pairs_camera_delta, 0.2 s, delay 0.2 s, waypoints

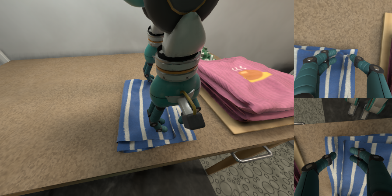R 66 62 254, 15 70 70, -97 22 -2, 32, tips 0 -25 145, 12 24 146, -12 24 146. L 48 -87 407, 11 51 85, 98 -20 0, 32, tips 0 25 146, 12 -24 147, -12 -24 146. Base. Head 14 43. Camera 1051, 0 -73 -68

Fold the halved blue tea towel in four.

R: position x=+0 y=+3 z=+2 grip=+1 thumb thumb_x=+0 thumb_y=-1 thumb_z=+0 index index_x=+0 index_y=+0 index_z=+0 middle middle_x=+0 middle_y=+1 middle_z=+0 | L: position x=+0 y=+3 z=+4 rotation rx=-0.1 ry=-0.2 rz=+0.3 grip=+2 thumb thumb_x=+0 thumb_y=+1 thumb_z=+0 index index_x=+0 index_y=-1 index_z=+0 middle middle_x=+0 middle_y=-1 middle_z=+0 | base forward=+0 left=+0 turn_left=+0.0
